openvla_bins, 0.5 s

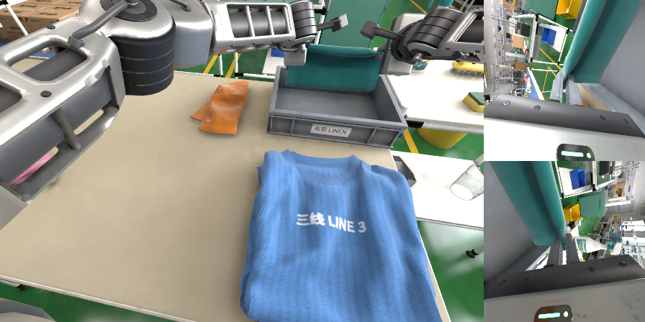R 355 -273 563, 16 -31 94, 10 -94 -33, 8. L 143 -305 589, 21 -31 93, -1 95 31, 7. Base. Head 12 49. Camera 428, 0 -66 -75

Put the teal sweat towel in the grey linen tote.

129 144 158 132 129 127 12 129 144 159 132 129 127 13 128 128 128 128 128
